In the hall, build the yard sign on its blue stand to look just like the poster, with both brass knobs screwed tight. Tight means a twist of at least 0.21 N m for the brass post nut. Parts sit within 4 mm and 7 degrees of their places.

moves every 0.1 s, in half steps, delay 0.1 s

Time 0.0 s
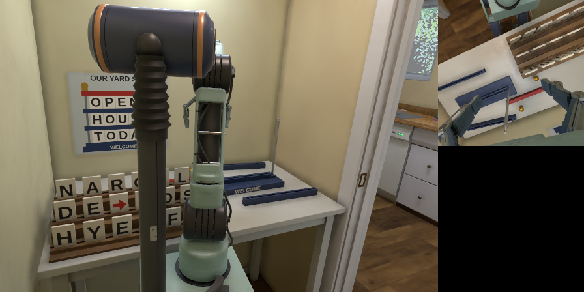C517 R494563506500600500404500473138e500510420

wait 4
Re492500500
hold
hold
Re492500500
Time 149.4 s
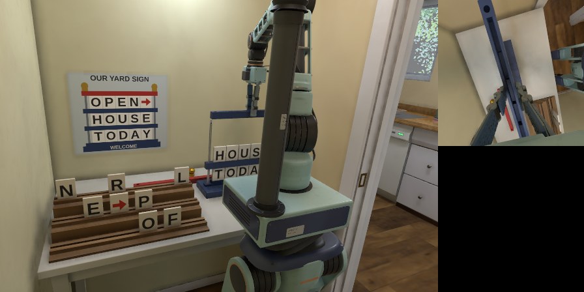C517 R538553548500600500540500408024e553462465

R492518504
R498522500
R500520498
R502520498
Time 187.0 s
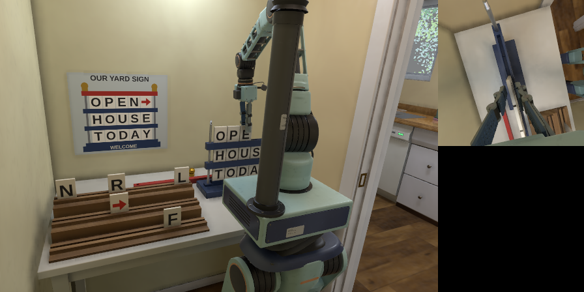C517 R536571549509599504540500409024e548464469

hold
R500478500
R498454498
R490424492
R475410481
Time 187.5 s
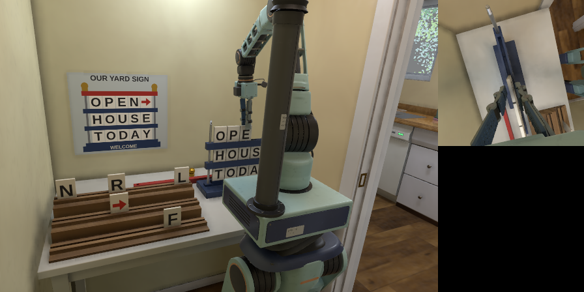C517 R535566549509599504540500409024e549463468

R444432460494500508500
R414466439491502518500
R399490432491502520500
R397498428491500518500
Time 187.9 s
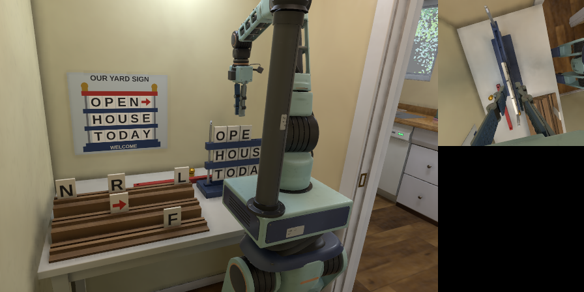C517 R521551539501600500540500408024e549459457

R399500426491500518500
R397502428491500520500
R397506432493500518500
R401512436493500516500
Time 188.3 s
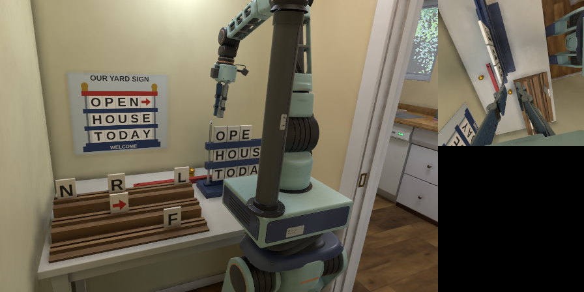C517 R502551525489599495540500408024e548458453

R406518444
R414522453
R418526459498500502500
R420530461
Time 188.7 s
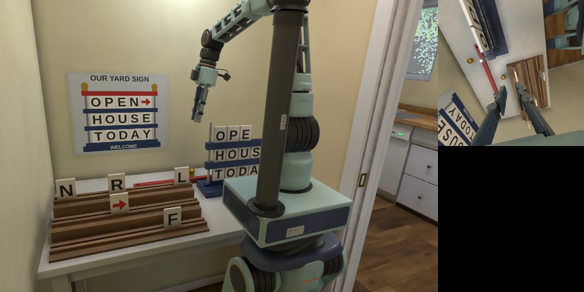C517 R479556511483598492540499408024e544459453

R423532463
R418532461
R421530463
R422530461
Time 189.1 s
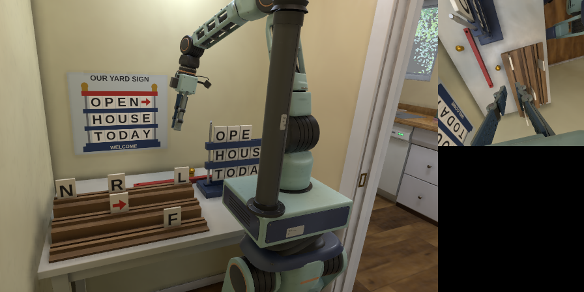C517 R464562503482598491540499408024e539461457

R420532461
R420530461
R421530463
R421530463
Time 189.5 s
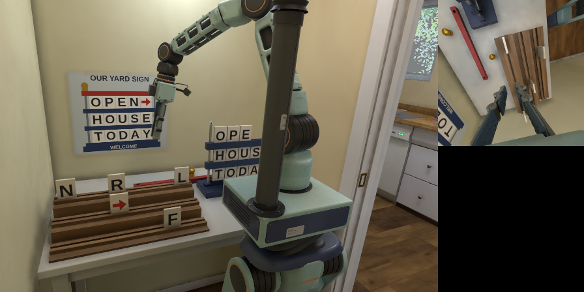C517 R447569494482598491540499408024e529465462

R421532463
R420532461502500502500
R420530461
R420530461
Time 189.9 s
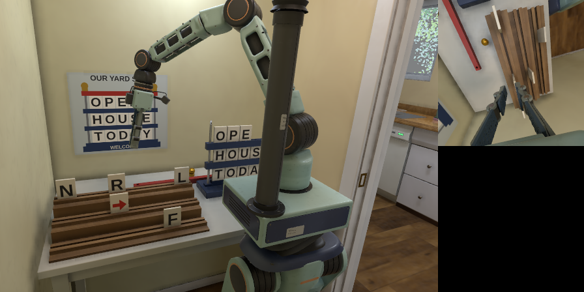C517 R429576486482598491540499408024e517471465

R423532463
R420532461
R420530461
R420530461
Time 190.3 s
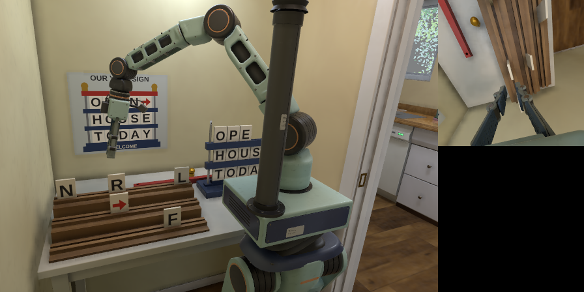C517 R411582477482598491540499408024e503480465

R421532463
R419532463
R423530463
R427528463
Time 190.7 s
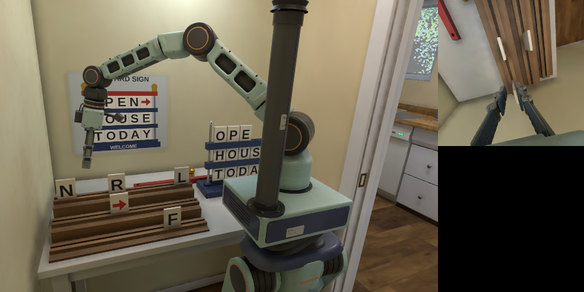C517 R394589468483598491540499408024e488493462

R439524470
R457518480
R480508491
hold
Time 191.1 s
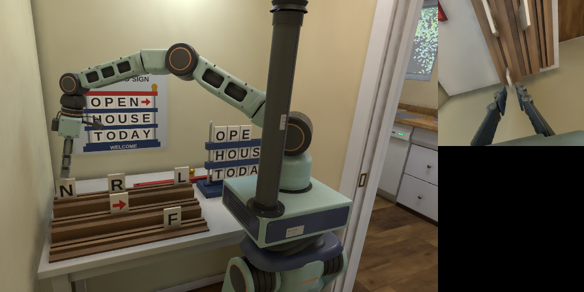C517 R381595461483598491540499408024e478506457

hold
hold
hold
R500520500
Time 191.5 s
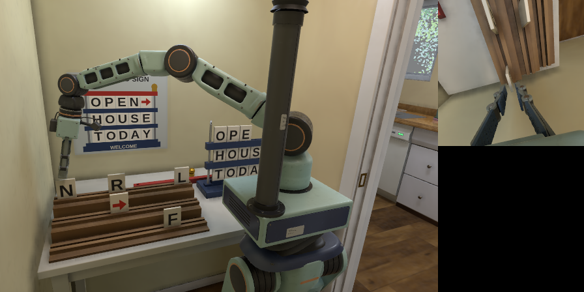C517 R380595461482598491540499408024e478506457

R500538500500500502500
R502544502
R502534502
R500522500
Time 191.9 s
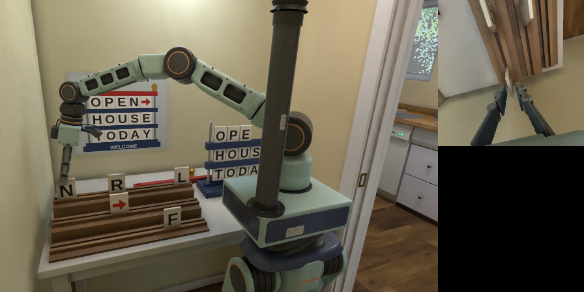C517 R380602461481598492540500408024e477509458

R500514500
hold
hold
R500500500500502500476
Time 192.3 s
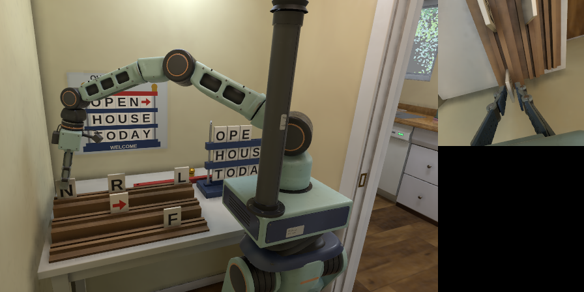C517 R380605461481598492540500408024e477509458

R500500500
hold
hold
hold
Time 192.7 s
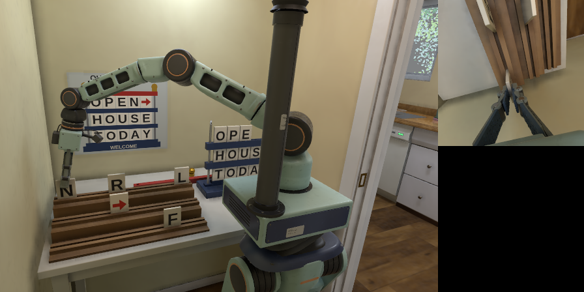C517 R380605461481598492539500408008e477509458

hold
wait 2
R500474500
R502446500
R508414504
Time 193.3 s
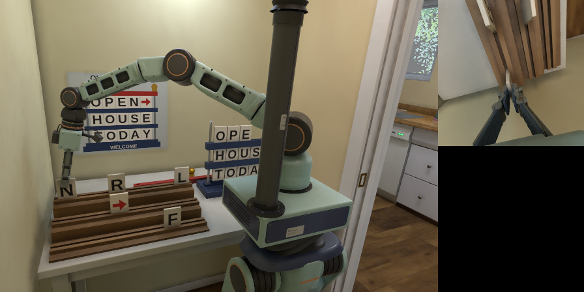C517 R380601461481598492539500408007e478507458

R522402511
R557414526
R590442541
R608464552
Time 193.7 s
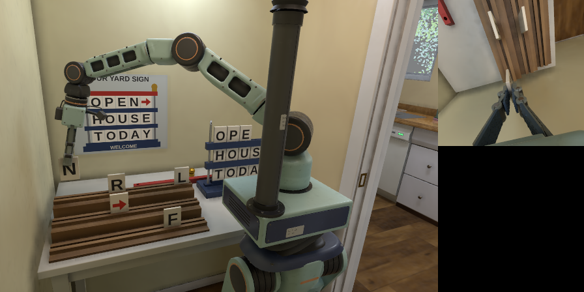C517 R389583465480598492539500408007e490490460

R614480554
R614488554
R616486554500498498500
R614486552
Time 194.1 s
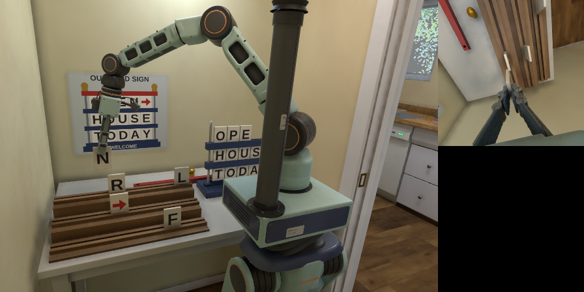C517 R411578476480598492539501408007e505478464

R616486554
R614486556
R614486554e565466485
R614486554
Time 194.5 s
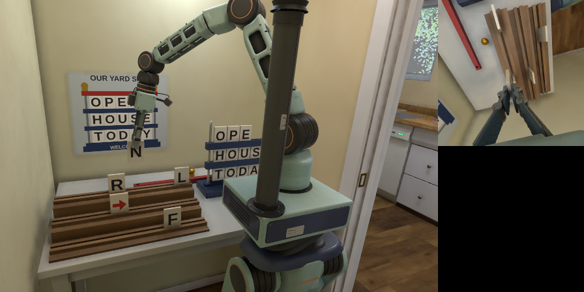C517 R435575488479598492540501408007e523468464

R614486554
R614486554
R614486554
R614486554
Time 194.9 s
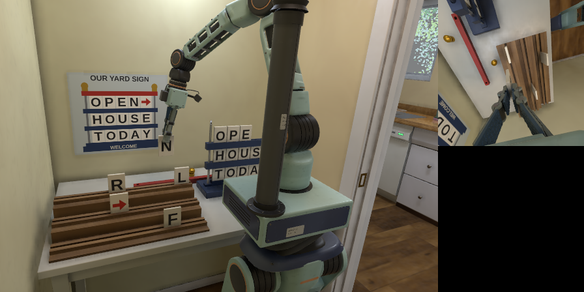C517 R460572500480598492540501408007e536462459

R612486554
R612486554
R614486554498500498500
R612486552
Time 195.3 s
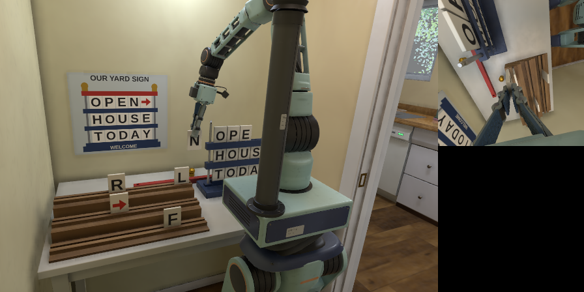C517 R486569512480598492540501408007e546459455

R612486554
R610486552
R612486554
R614488554
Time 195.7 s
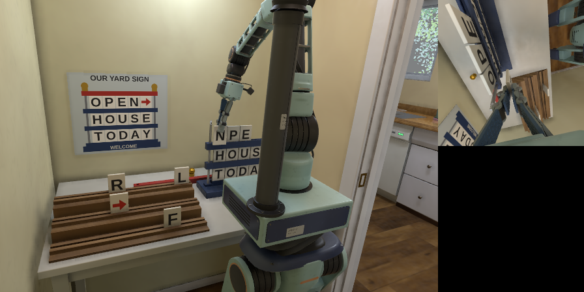C517 R510566524480598492540500408007e551459456

R614488554
R610486552
R610486552
R592492549
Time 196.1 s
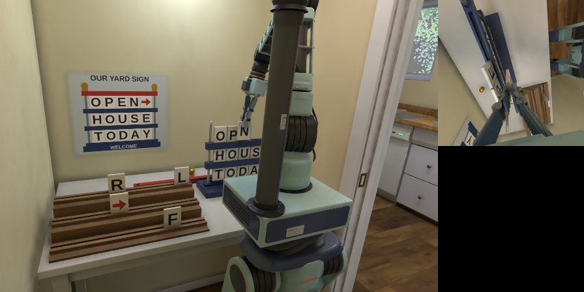C517 R538562538480598491540500408007e557461463

R574498547
R542506552
R518514557
R500520552
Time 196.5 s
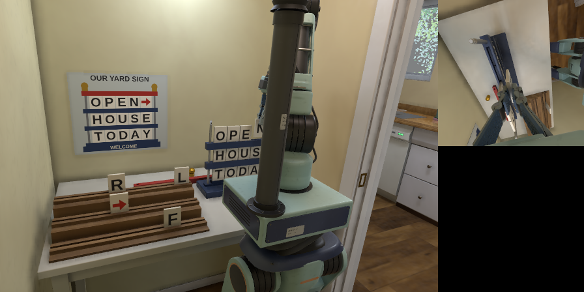C517 R552562549480598491540500408007e560466474

R489518538
R489510520
hold
hold
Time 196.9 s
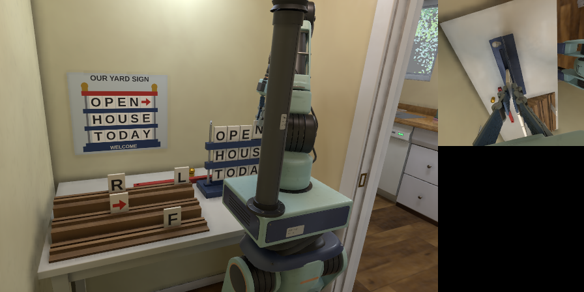C517 R551565556481598491540500408007e560468479

R500498500
hold
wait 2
R500502500
R496506498500498498500
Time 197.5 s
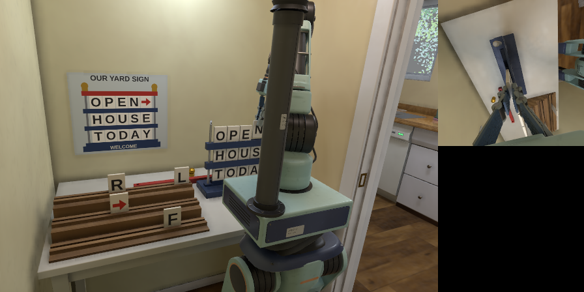C517 R550565556480598492540500408007e560468479

R494508498
R496508498
R500510498
R500512500
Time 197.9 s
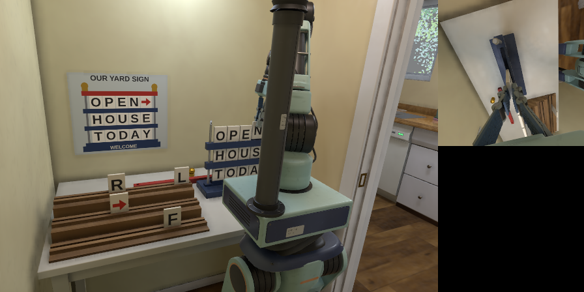C517 R550567556482598492541500409007e559468479

R500512500
R500510500
R500510500
R500510500
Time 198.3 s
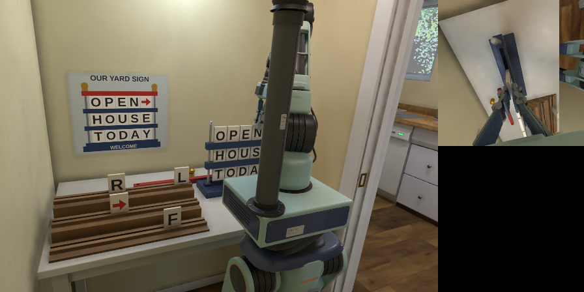C517 R550569556481598492541500409007e559469480

R500510500
hold
hold
R500500500
